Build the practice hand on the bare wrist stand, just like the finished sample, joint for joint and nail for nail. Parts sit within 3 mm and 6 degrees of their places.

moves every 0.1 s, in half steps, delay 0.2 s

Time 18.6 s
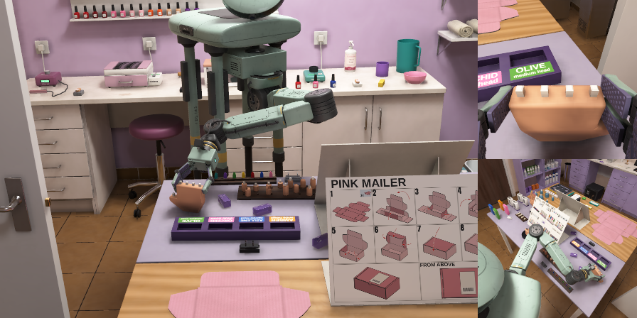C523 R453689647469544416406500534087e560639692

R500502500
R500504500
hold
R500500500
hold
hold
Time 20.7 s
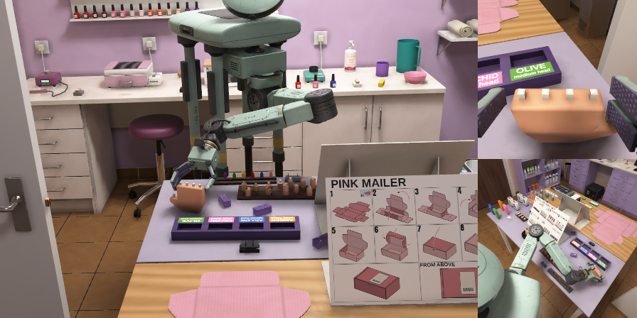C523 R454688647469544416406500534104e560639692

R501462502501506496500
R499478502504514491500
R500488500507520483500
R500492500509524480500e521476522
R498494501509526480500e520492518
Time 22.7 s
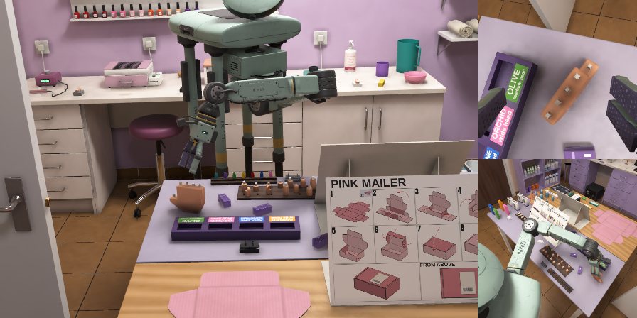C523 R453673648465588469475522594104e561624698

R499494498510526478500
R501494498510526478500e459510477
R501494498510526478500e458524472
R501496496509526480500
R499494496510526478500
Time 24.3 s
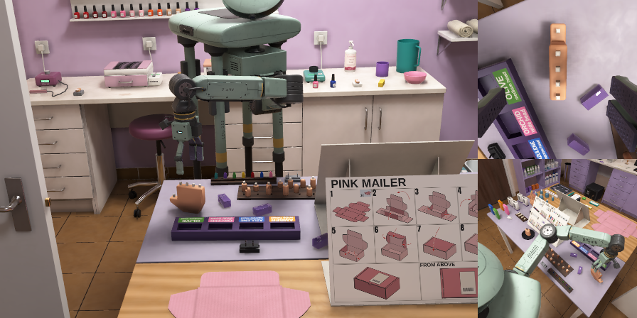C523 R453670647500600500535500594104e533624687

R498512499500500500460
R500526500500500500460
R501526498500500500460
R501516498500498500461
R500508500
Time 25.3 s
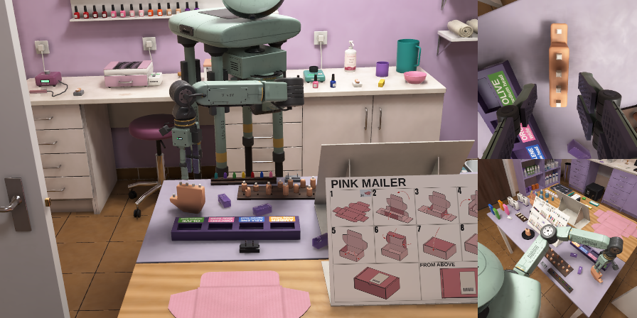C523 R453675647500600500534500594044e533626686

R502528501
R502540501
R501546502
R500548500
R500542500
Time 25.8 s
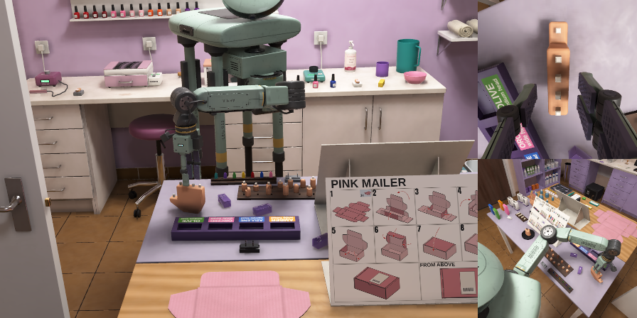C523 R454681647500600500535500594044e534629686

R499530502
R500518500
R500508500
hold
hold
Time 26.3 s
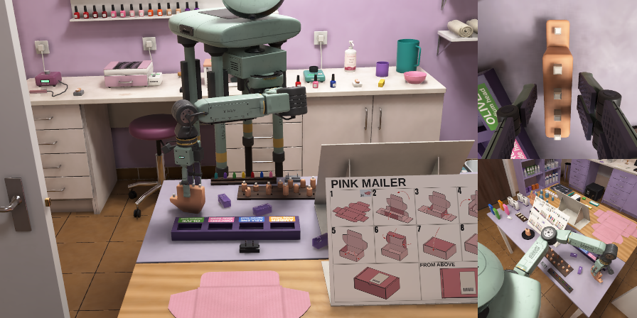C523 R454690647500600500535500594044e536633685

hold
R500500500500500500460
R500500500500500500460
R500500500500500500460
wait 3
R500500500500500500460
R500500500500500500465
hold
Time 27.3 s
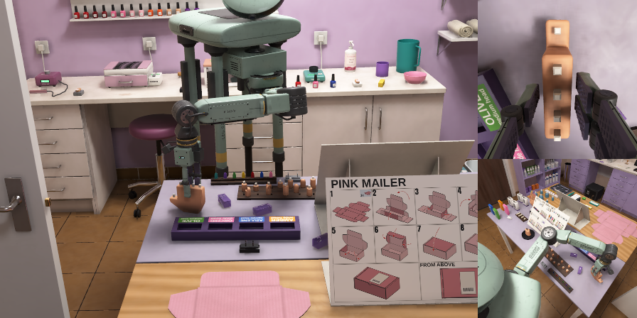C523 R454690647500600500535500594035e536633685

hold
hold
hold
hold
hold
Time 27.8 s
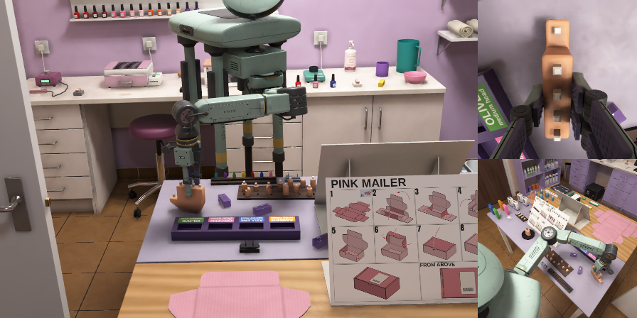C523 R454690647500600500535500594025e536633685

R500486500
R500466500
R498438499
R500416500
R508412502
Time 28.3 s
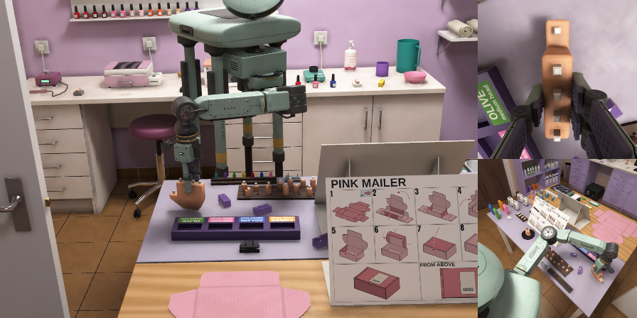C523 R454685647500600500535500594025e536632685

R515414504500496500500
R528430505500482500500
R535446507502468501500
R545460510502464501500
R553470510500464500500
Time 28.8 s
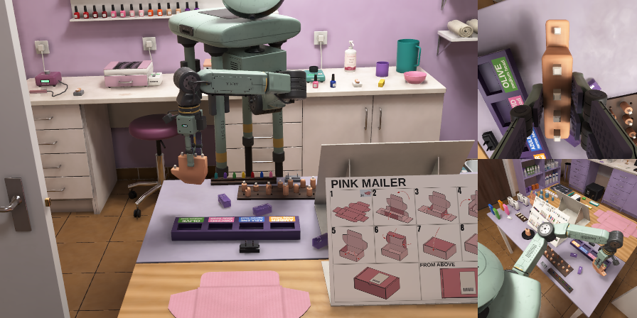C523 R457665648500600499529501596025e536622689

R557480511500464500500
R559484513500462500500
R559490513500462500500
R559492511502464501500
R559494513502464499500e549512519
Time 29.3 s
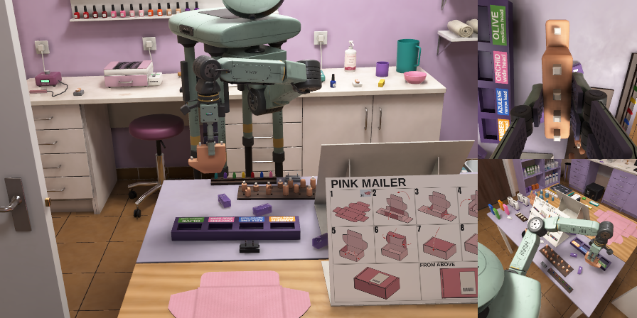C523 R473658651500600499491501600025e548616695

R560496514501464498500e548520515
R561498512500464500500
R559498511500464500500
R559498513501464498500
R560498514502462501500
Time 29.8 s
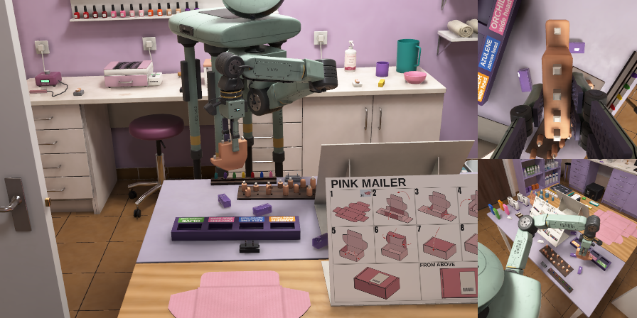C523 R489657654500600499457500590025e562617702

R561498512502464501500
R559498511500464500500
R560498514500462500500
R560498514500464500500
R561500512501464498500
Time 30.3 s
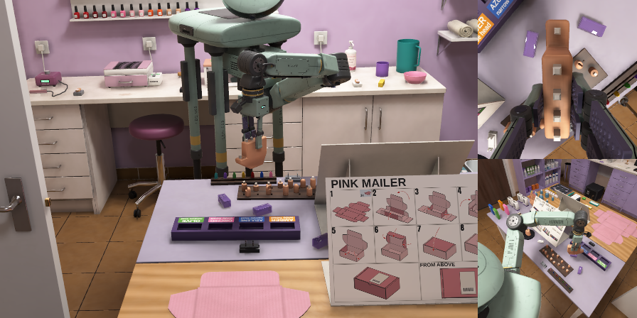C523 R506656658500600500428500570025e574615713

R560500509502464499500e531512531
R561498510502462501500e535526526
R560500509500464500500e533518531
R560500509501464498500
R560498509500464500500
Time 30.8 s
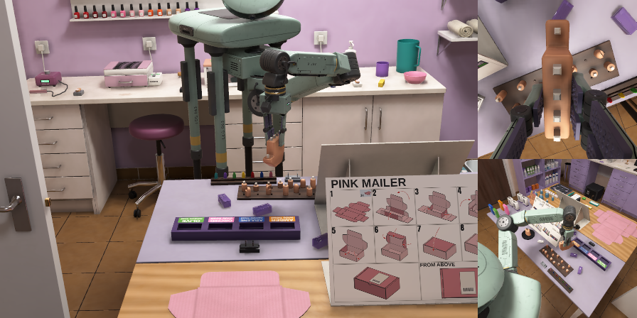C523 R523656661499600500409499541025e583617723

R561498506500464500500
R561498506500464500500
R561500504501464498500
R562500502501464498500
R562498502500464500500
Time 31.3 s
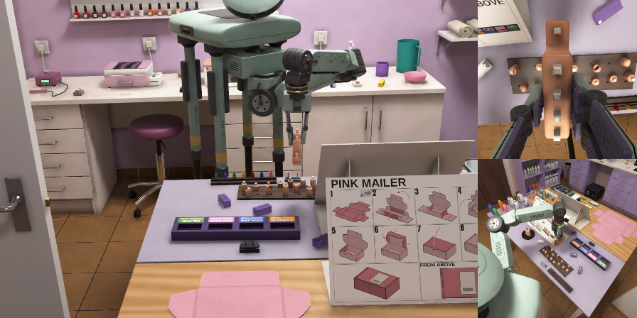C523 R540657663500600500400499507025e590617734

R562498502500462500500
R562498500500462500500
R560498499500464500500
R560498499499464498500
R562500500499464498500
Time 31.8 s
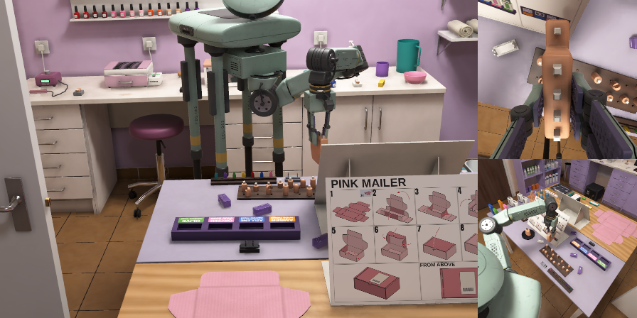C523 R556657663499600500404499472025e593615742

R560500499500464500500
R561498497500464500500
R561498497500464500500
R561498497500464500500
R561498497501464498500
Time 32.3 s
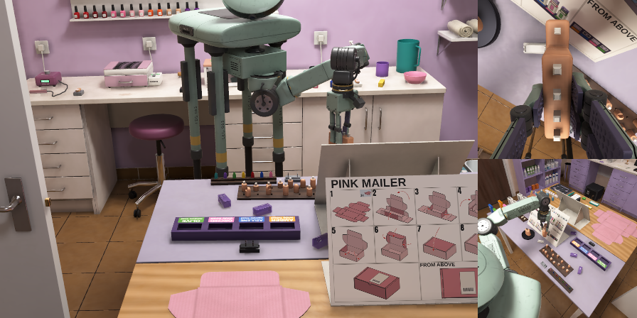C523 R574657663499600500420500441025e595615748

R560500499501462498500
R558500499499464498500
R563502498498464499500
R563502498500464500500
R561504497500462500500
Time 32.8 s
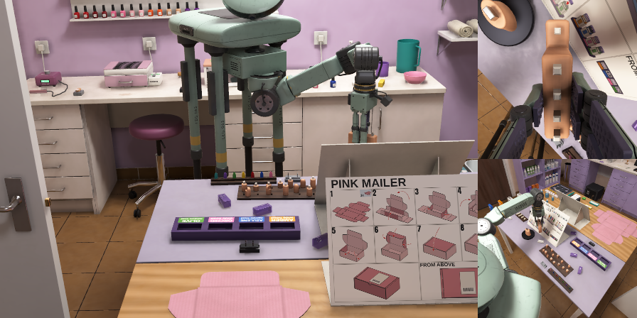C523 R589657662500600500442500419025e595614750

R559504497499464498500
R560504499499464498500
R560506499500464500500
R561508497500464500500
R554512498501470498500
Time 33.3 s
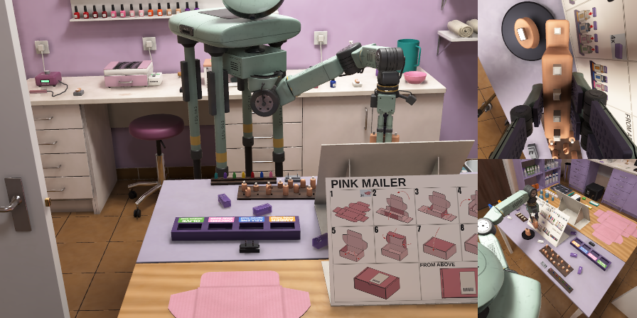C523 R607658661500600500477500403025e595615749

R542514499501480498500
R521514499499490498500
R506512500498496499500
R499508502
hold
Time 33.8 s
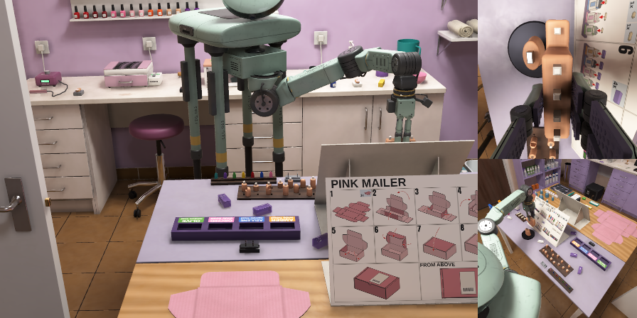C523 R618662661500600500497500400025e596617747

hold
hold
R504498509
R509500521
R513500530500498500500
R512500532
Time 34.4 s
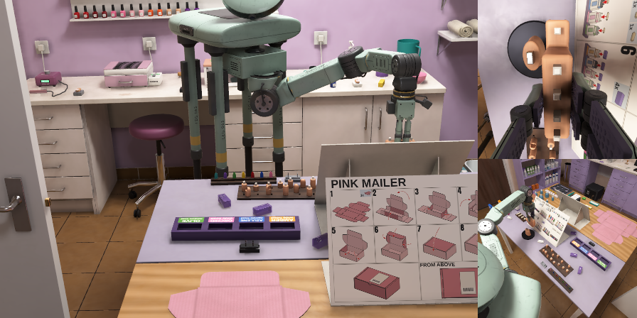C523 R618663661500600500497500400025e596618748

R514502533
R514504533
R510510525502498501500
R505516514
R502516507
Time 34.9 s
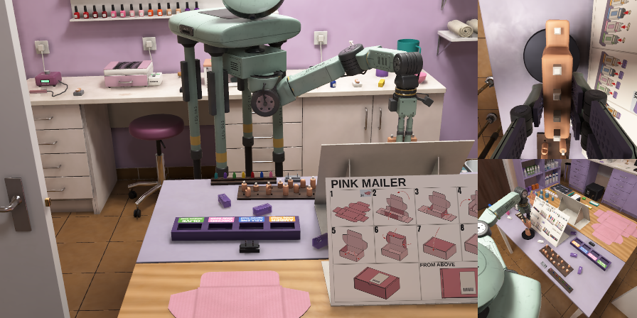C523 R622664671500600500498500400025e598617757

R499512502
R500506500
hold
hold
hold
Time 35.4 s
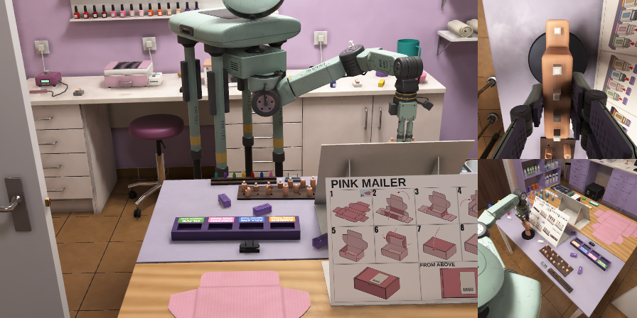C523 R623668672500600501499501400025e599619758

hold
R498500499
R498502499
R500506500
R500508500
R500510500
R500508500
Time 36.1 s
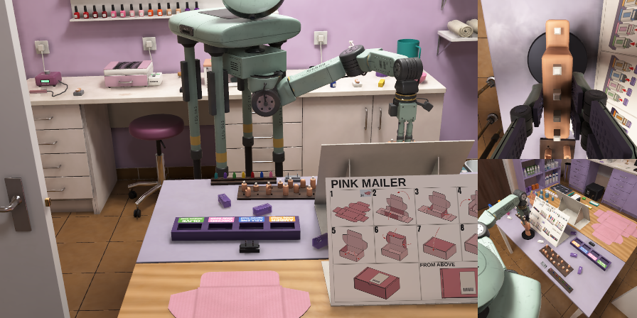C523 R623669672500600500499500400025e599619758

R499510502
R499510502
R500508500
R500506500
R500506500
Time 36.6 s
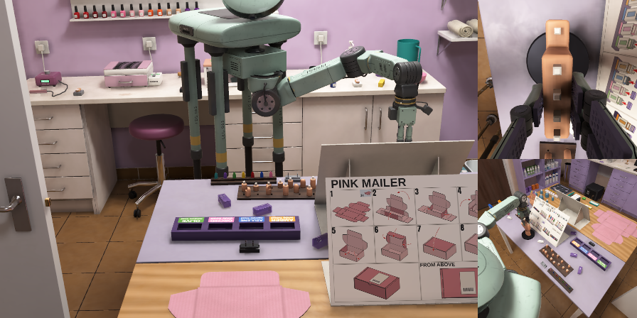C523 R623672672500600500499500400025e600620759

R500504500
hold
hold
R500502500500500500512
hold
hold
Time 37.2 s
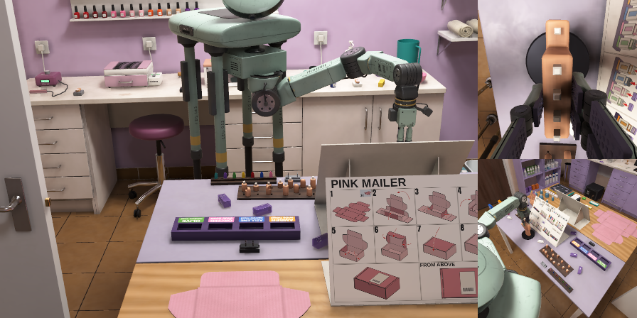C523 R623673672499600500499500400025e600621759

hold
hold
hold
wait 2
R500486500
R498472499
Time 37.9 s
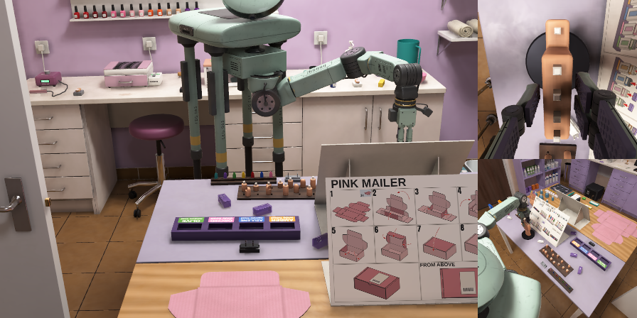C523 R623673672500600500499500400037e600621759

R494458498
R484452500500502500500
R457458497500506500500e495488503
R431472494500508500500e503506503
R413490492500510500500e503508503
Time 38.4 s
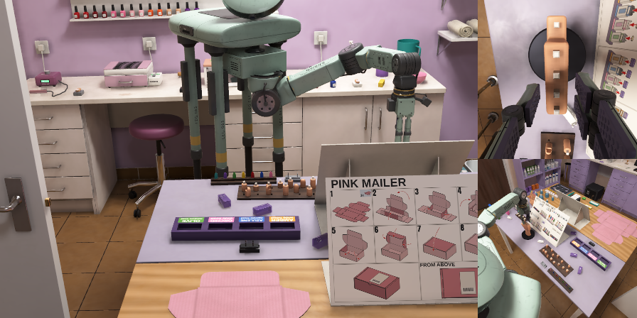C523 R620663672500600500498500400037e598617758

R403506491500510500500e499500502
R397516490500510500500
R401524492500512500500
R401530492499512502500e511528482
R403530491501510502500e513536474
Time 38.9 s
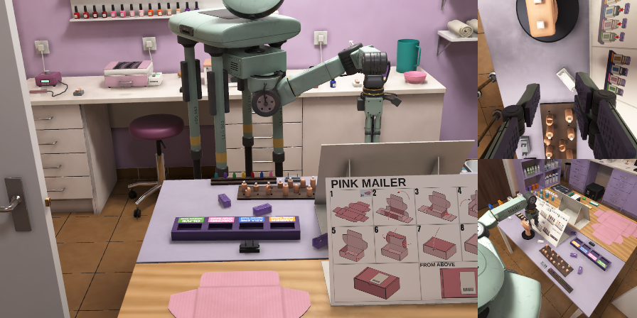C523 R595663670501600500488500401037e598617759

R403536491501510502500
R405538492500512500500
R407544492499512502500
R409550491499512502500
R422554492499510502500
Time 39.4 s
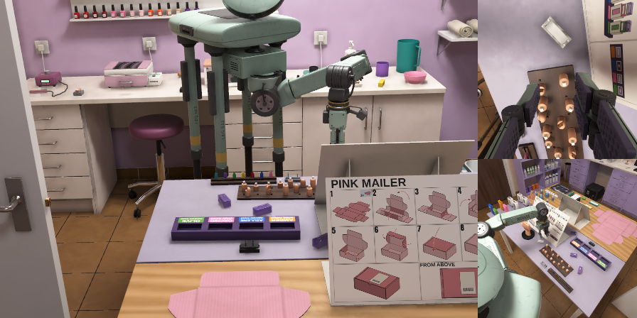C523 R568673668501600500477500403037e599621753

R433554495499508502500
R455548497500506500500
R478540498
R490526499
R498518499
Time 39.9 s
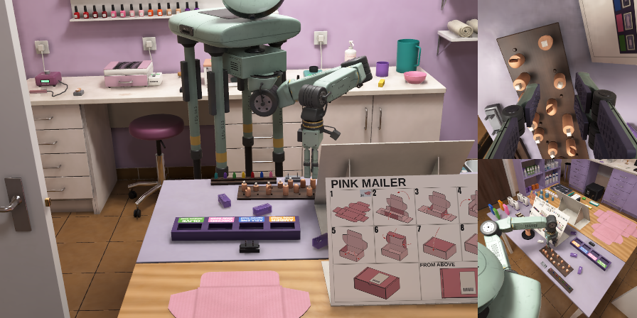C523 R550687666501600500470500405037e598625743

hold
R500502500
R500500500
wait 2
R500510500499496502489
R501520498499492502500
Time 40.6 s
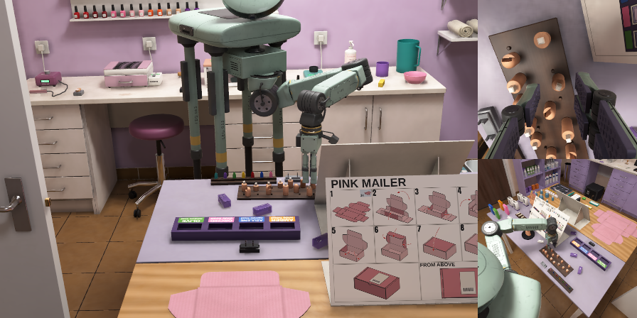C523 R550690666501600500470500405037e598626742

R501528498500492500500
R501532498e504520493
R500530500
R499528502
R500520500
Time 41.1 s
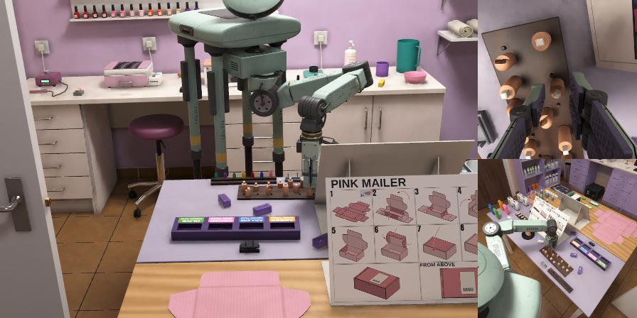C523 R550696666500600500475500403026e599629742

R500512500
R500506500
hold
hold
hold
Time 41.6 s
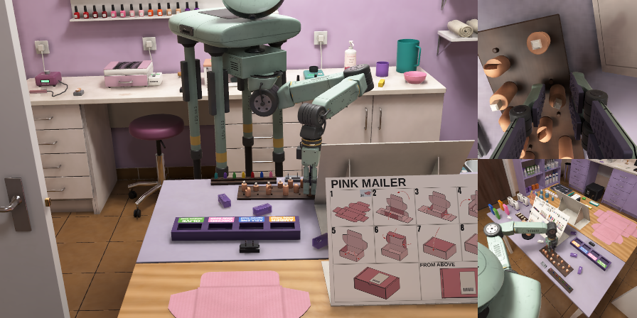C523 R550701666500600500475500403026e599632741

R500500500500500500473
hold
hold
hold
hold
hold
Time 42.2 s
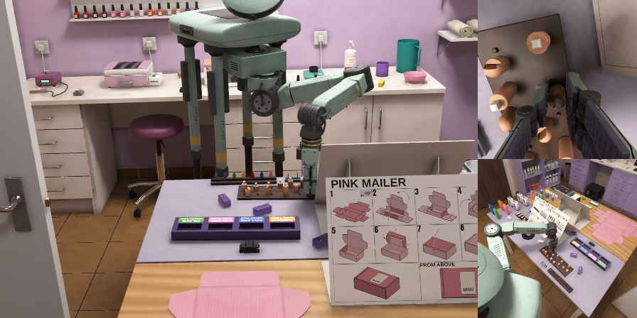C523 R550701666500600500475500403017e599632741

hold
hold
hold
hold
R500484500
R504466501500498500500
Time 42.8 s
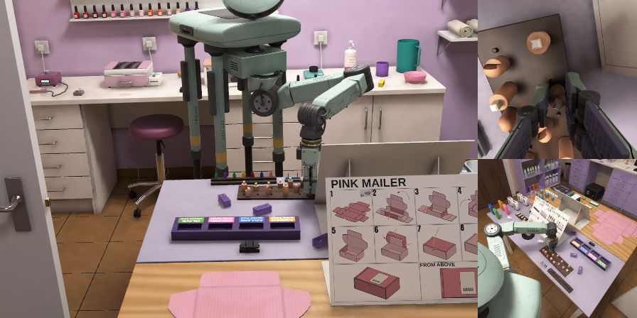C523 R550701666500600500475500403016e599632741

R516444502500492500500
R531426502500488500500
R545416503502484501500
R557412505502482501500
R569416506500480500500
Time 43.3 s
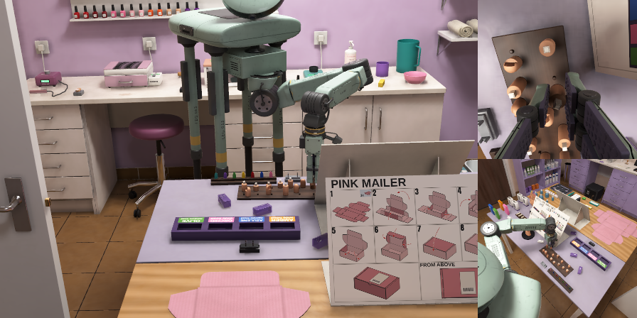C523 R553689666500600499480499402016e599626745

R579426506500480500500
R587440506502480499500
R597448507502478499500e500490525
R601458508500480500500e502496523
R605464509500480500500e501496519
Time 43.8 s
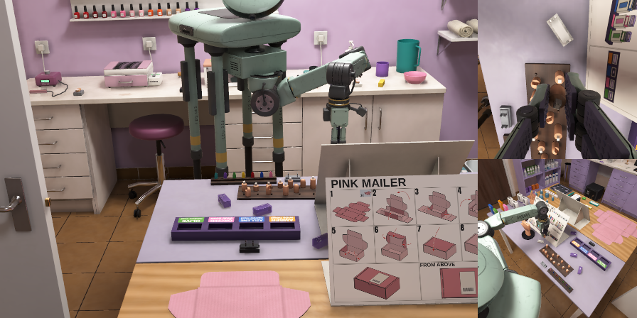C523 R573668668500600500498500400016e598618754

R605468509501480498500e499496510
R603470509501480496500
R606474507499480498500
R608480508499478498500
R610492508501478498500
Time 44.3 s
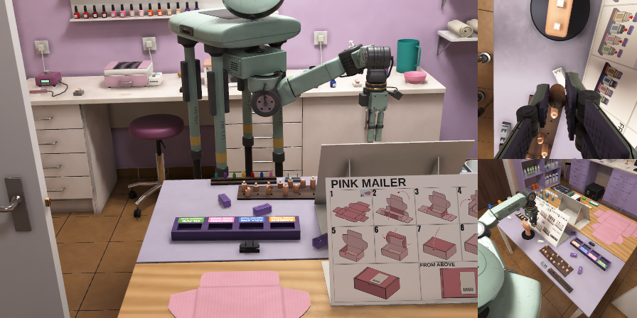C523 R601657670499600500517500401016e598617758

R608500508501480498500
R602510506501482498500
R589520507501484496500
R561528504501490496500
R533530500499494498500
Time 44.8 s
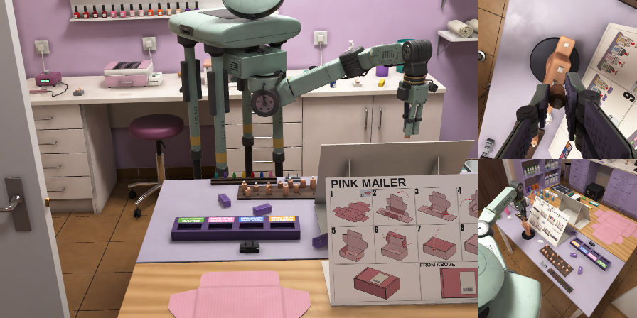C523 R630655672499600500536501407016e598619753

R513526497
R504518499
R500510500
R500504500
hold
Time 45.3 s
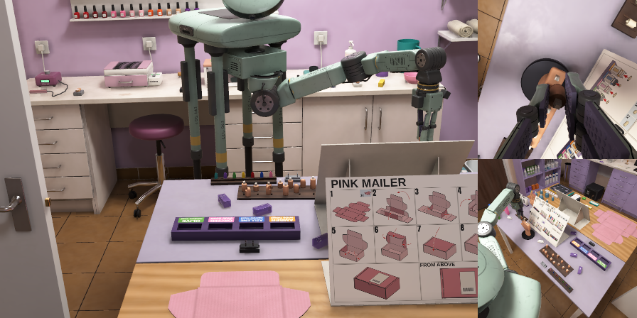C523 R639662673500600500541500409016e599623751

hold
R498510499
R498520499
R500524500
R500526500
R500524500
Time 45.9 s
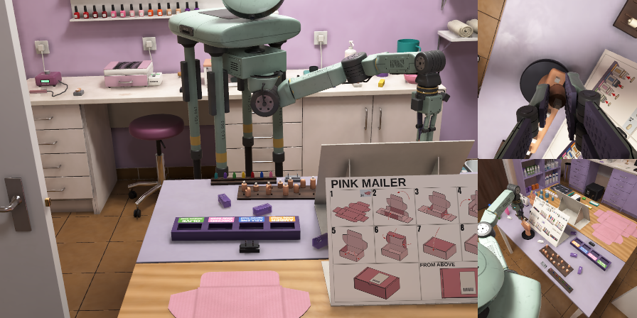C523 R639665673500600500541500409016e600624752

R500522500
R500520500
R500516500
R500512500
R500510500
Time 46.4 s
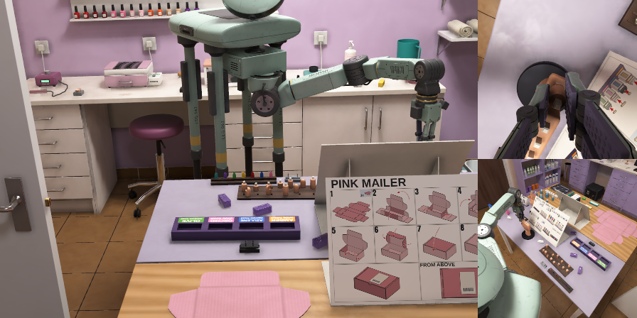C523 R639671673500600500541500409016e601627753

R500510500
R500508500
R500506500
R500504500
hold
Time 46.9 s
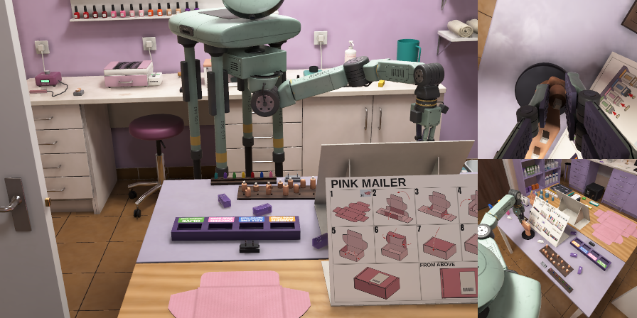C523 R639674673500600500541500409016e602628754

hold
hold
R500500500500500500510
hold
hold
hold
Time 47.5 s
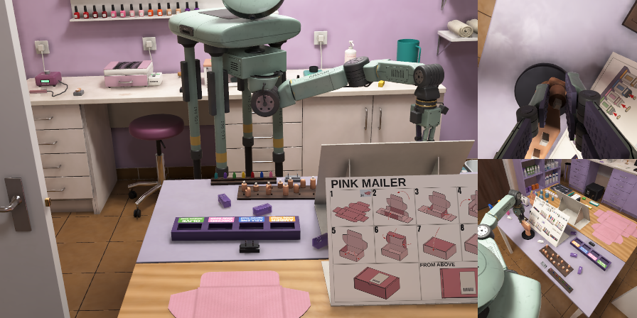C523 R639674673500600500541500409018e602628754

hold
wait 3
R500486500
R500468500
R498446501
R490436499500504500500
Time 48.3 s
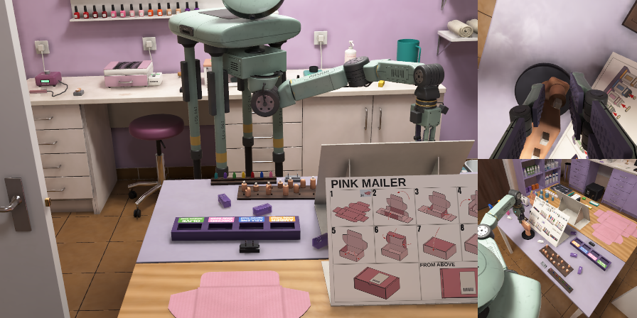C523 R639673673500600500541500409026e602628754

R471448499500516500500
R453466498500528500500
R440478499502534501500
R434486499502536501500
R430492498500538500500
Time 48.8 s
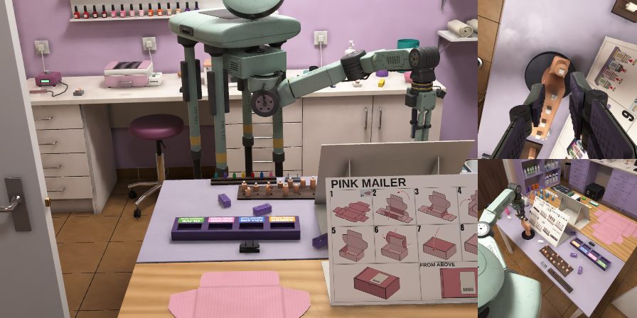C523 R633660673500600499530499405026e599621754

R434498499500536500500
R434502499501536502500
R430504498501538502500
R431508496499538502500
R433508497499538502500
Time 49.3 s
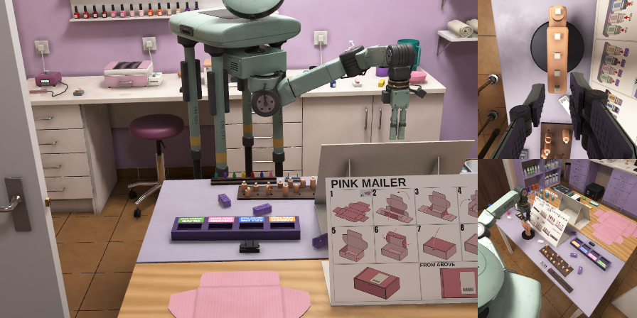C523 R615658672501600500496500400026e599619759

R432510499501538502500e506512500
R432510499500538500500e505512495
R432512499500538500500
R432514499499538502500
R433514497501538502500
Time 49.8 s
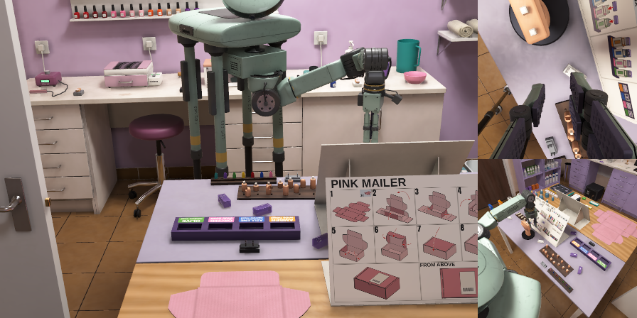C523 R596660672501600500461500408026e600621759

R435512497502536501500
R433512497500536500500
R432512499499538502500
R434512499499538502500
R435512497500536500500
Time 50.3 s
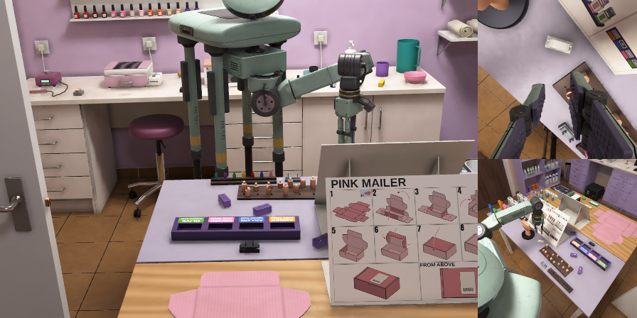C523 R577664671501600500431500428026e600623756

R433512497502536501500
R432512499501538502500
R434512499499538502500
R435512497500538500500
R433514497500538500500
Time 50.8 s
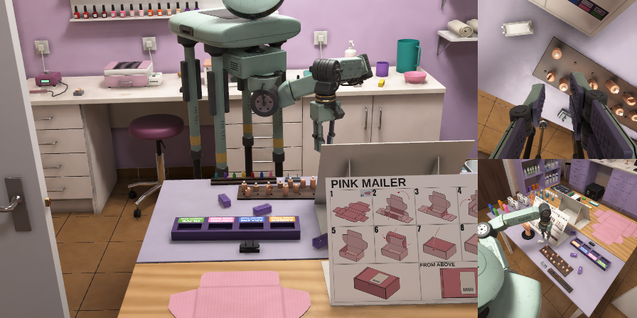C523 R559667671500600500410500457026e600625749

R435514497499536502500
R434514499499536502500e490516458
R432518499500538500500
R435522497500538500500
R438524498500536500500
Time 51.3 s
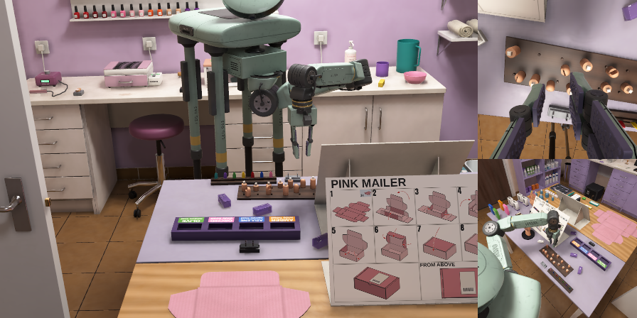C523 R541671670500600500400500492026e597627739

R440530499500538500500
R443534497501536502500
R442538499501538502500
R447540498500536500500
R461542498498526499500
